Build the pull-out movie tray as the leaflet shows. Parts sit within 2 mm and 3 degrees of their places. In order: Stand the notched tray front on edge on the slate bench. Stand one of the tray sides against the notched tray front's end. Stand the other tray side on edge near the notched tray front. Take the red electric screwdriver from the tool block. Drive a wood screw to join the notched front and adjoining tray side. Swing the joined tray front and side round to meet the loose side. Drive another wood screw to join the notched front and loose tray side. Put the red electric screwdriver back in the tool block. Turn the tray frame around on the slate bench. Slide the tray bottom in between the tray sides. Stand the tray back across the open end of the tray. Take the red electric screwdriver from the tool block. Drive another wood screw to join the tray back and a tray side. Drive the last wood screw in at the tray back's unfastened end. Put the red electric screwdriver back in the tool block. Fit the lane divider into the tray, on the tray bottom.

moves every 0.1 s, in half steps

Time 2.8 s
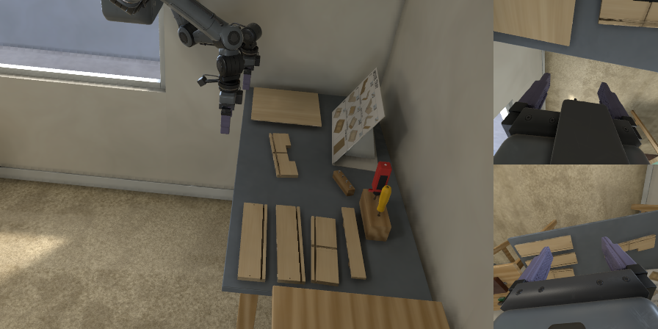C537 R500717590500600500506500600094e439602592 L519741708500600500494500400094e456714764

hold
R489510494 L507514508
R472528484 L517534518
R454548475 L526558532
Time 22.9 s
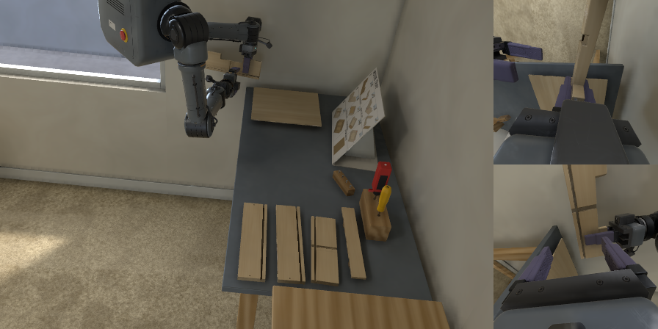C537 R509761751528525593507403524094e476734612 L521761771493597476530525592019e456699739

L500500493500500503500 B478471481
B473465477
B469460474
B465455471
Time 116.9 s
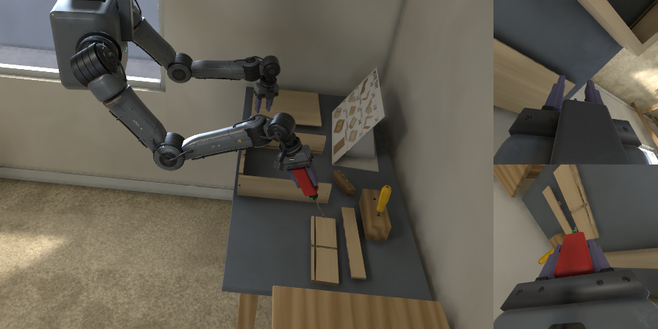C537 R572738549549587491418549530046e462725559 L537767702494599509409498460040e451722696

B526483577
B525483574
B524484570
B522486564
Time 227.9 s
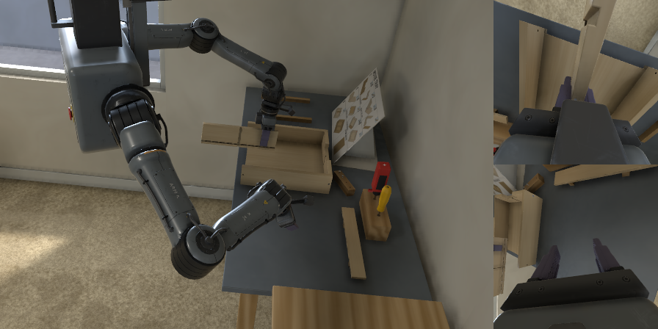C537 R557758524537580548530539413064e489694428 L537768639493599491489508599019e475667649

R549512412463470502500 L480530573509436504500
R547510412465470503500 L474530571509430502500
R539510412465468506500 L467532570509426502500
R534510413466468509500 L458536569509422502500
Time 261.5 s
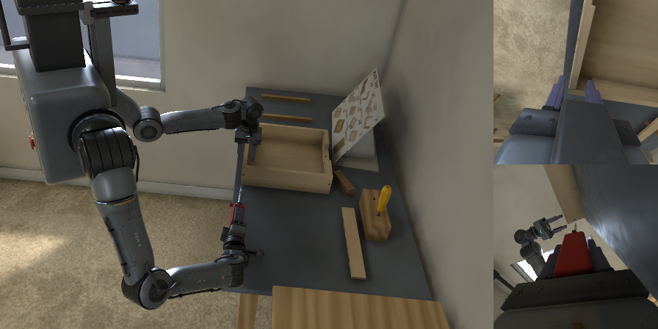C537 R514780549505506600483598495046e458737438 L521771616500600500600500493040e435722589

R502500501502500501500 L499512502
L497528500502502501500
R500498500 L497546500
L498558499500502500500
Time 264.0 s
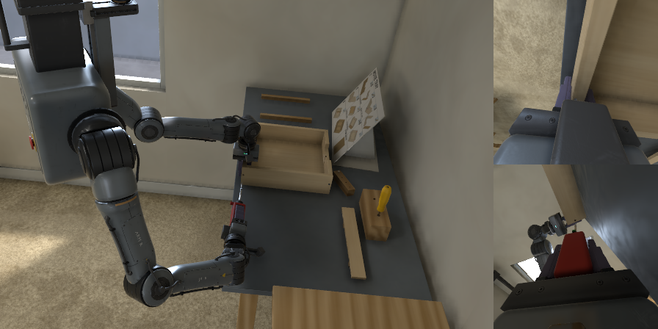C537 R515780552505505600482598496046e459738441 L520790616500600500600500492019e436721588

R503500535 L498500499
R504500531
R503500522
R502500514
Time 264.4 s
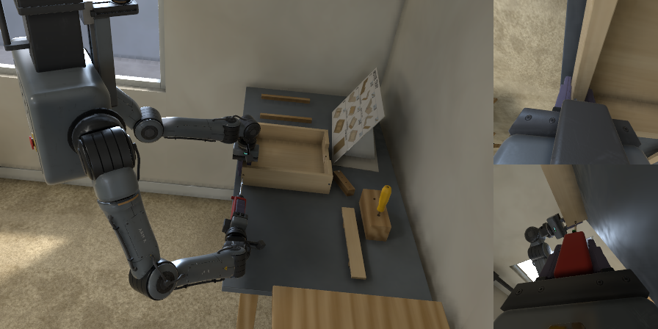C537 R516780559505505600482598496046e461739446 L520790616500600500600500492019e436721588

R501500506
hold
hold
R500498500502500501500
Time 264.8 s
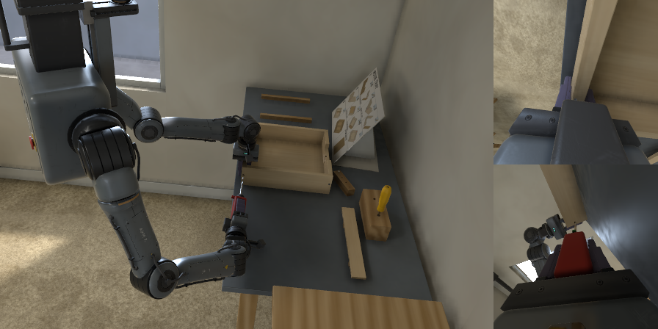C537 R516780560505505600482598496046e461739447 L520790616500600500600500492019e436721588

hold
hold
R502498501
R501498506
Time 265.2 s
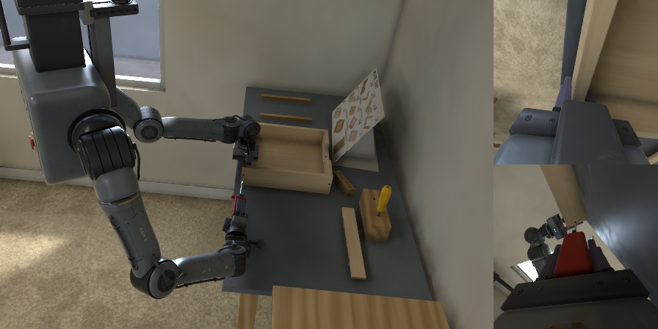C537 R516780560505505600481598496046e462739447 L520790616500600500600500492019e436721588

R503498510498498499500 L501500498500500497500
R503498510
R503496510
R502498511
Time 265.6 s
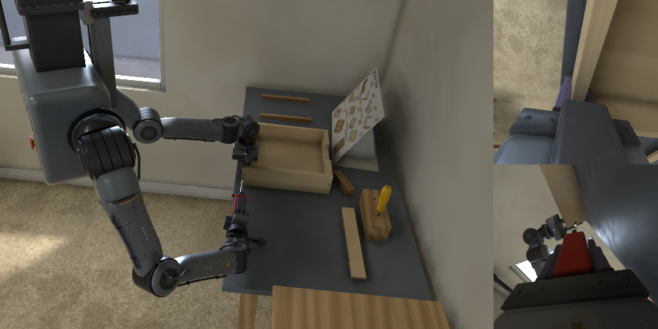C537 R516780562504506600482598495046e463739448 L520790616501600500600499493019e435722587

R502500511
R503500510
R502500511
R502498511
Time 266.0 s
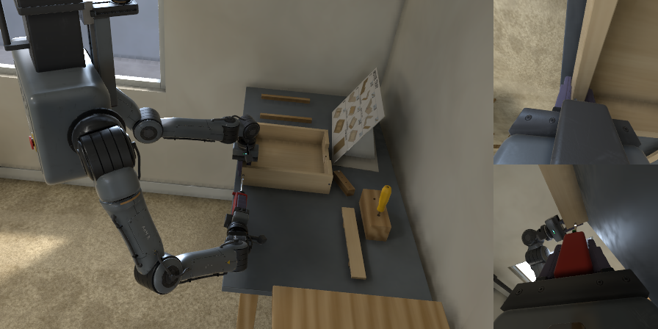C537 R516780565504506600482598495046e464739451 L520790616501600500600499493019e435722587

R500498510
R501500508
hold
R500498503
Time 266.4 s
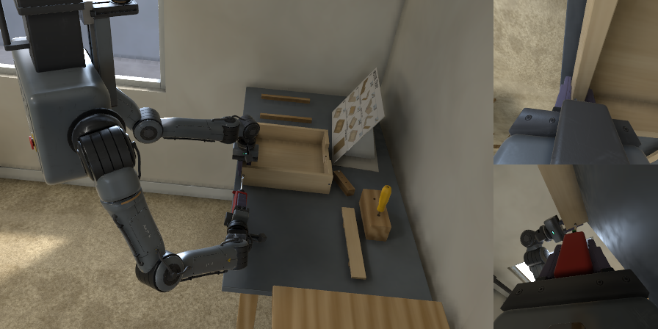C537 R516780567504506600482598495046e464739452 L520790616501600500600499493019e435722587

hold
hold
R500498503
R501498508
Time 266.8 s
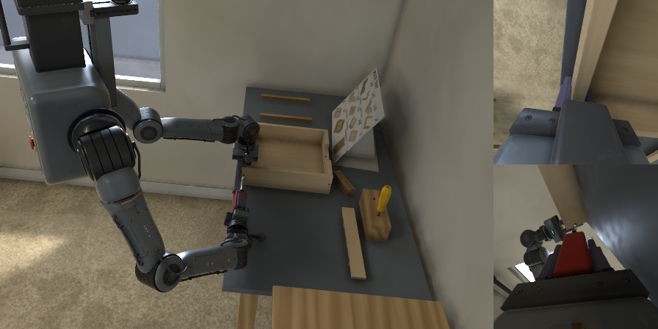C537 R516780567504506600482598495046e464739452 L520790616501600500600499493019e435722587

R502498514
R504498518
R503496522
R500496523
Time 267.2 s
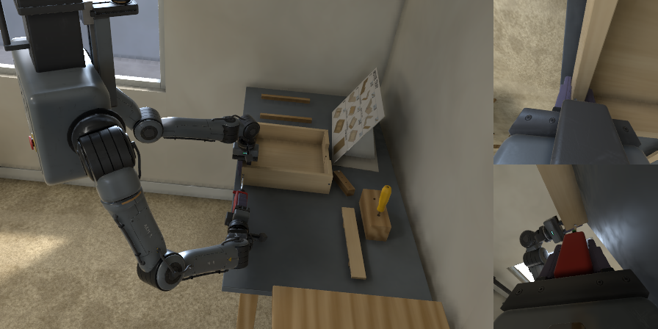C537 R517781568504506600482598495046e465739453 L520790617501600500600499492019e435722588

R499496524
R499496524
R501496526
R501496526
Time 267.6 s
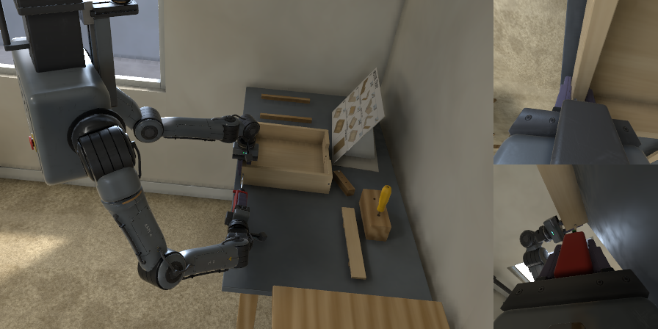C537 R517781568504505600482598495046e465739454 L520790617501600500600499492019e435721588

R501496526
R499496527
R499496527
R501496528
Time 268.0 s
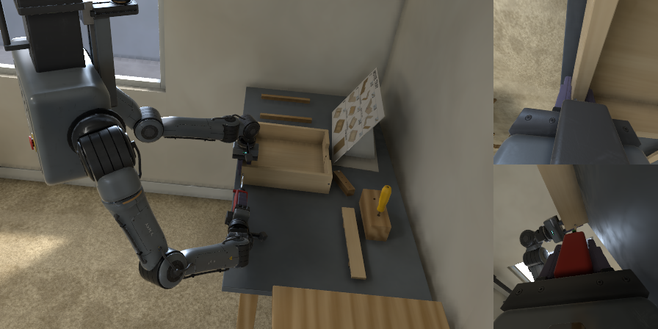C537 R517781569504505600483598496046e466738455 L520790617501600500600499492019e435721588

hold
R499496527
R499496527
R501496528
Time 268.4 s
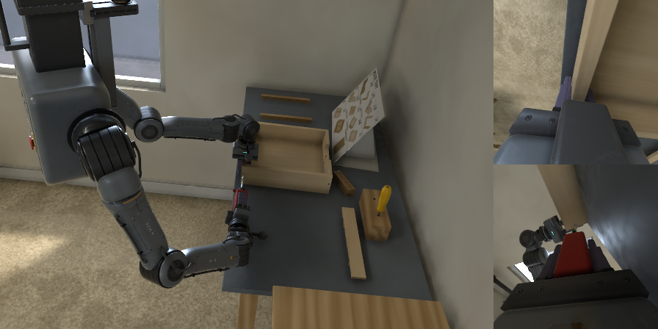C537 R517781570504505600483598496046e466738455 L520790618501600500600499492019e436721588

R501496528
hold
R500496530
hold
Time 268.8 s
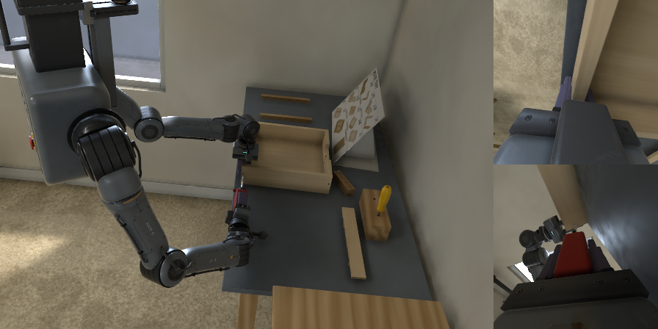C537 R517781570504505600483598496046e466738456 L520790618500600500600500492019e436721588

hold
R501496528
R501496528
R500496530
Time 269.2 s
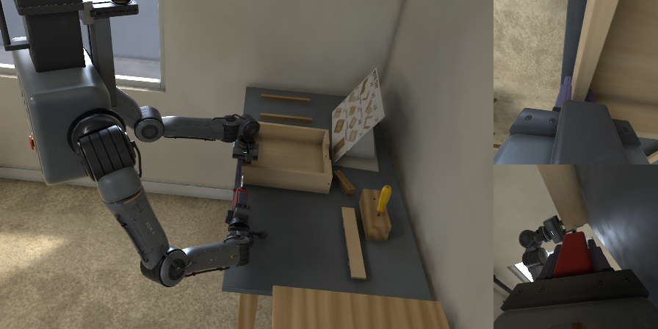C537 R517781570503505600483598496046e466738456 L520790618500600500600500493019e436721589

hold
hold
hold
hold
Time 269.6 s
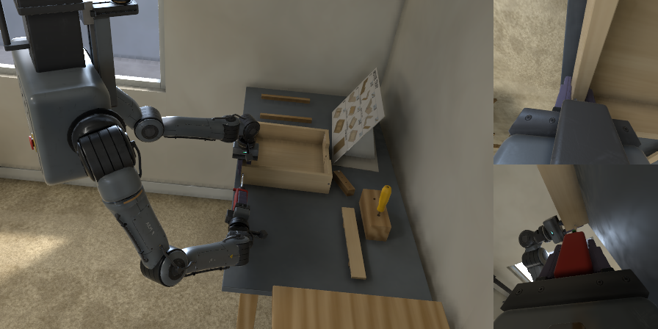C537 R517781571504505600483598496046e466738456 L520790618500600500600500493019e436721589

hold
hold
hold
hold
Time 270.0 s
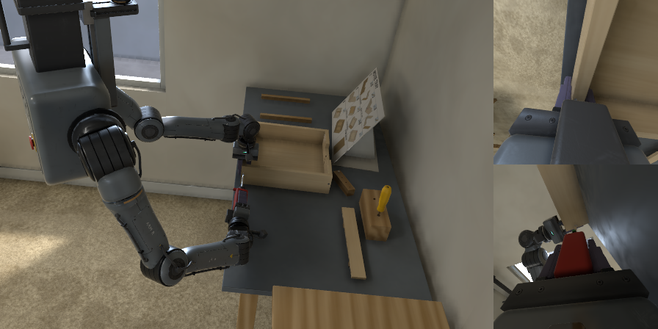C537 R517781571504505600483598496046e466738456 L520790618500600500600500493019e436721589

hold
hold
R501496526
R501496528500502503500
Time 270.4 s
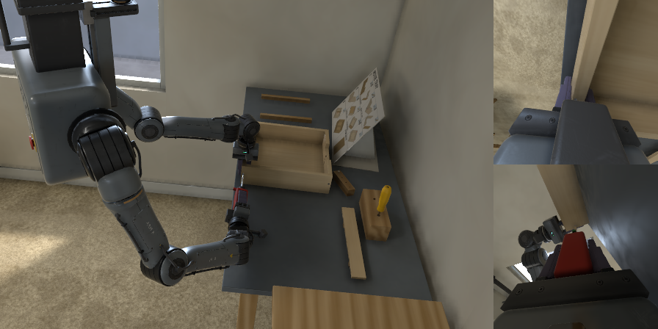C537 R517781572504505600483598496046e466738457 L520790618500600500600500493019e436721589

R501498531
R502496534
hold
R501496531
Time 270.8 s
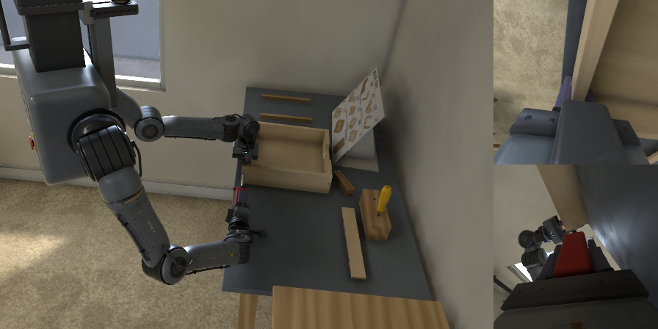C537 R517781572503505600483598496046e467738458 L520790618500600500600500493019e436721589

R501496531
R502496534
hold
hold
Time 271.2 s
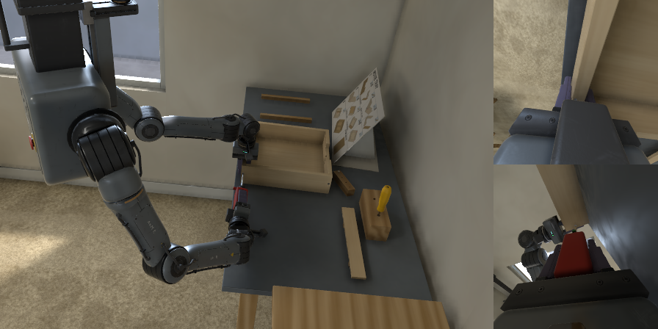C537 R517781573503504600483598496046e467738458 L520790618500600500600500493019e436721589

R502496534
hold
hold
hold
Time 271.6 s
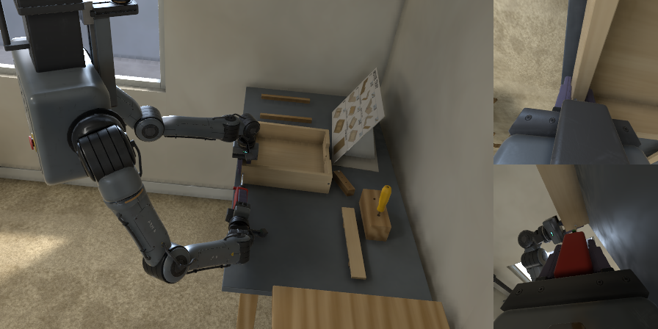C537 R517781573503504600483599497046e467738459 L520790618500600500600500493019e436721589

R502496534
hold
hold
R502496534
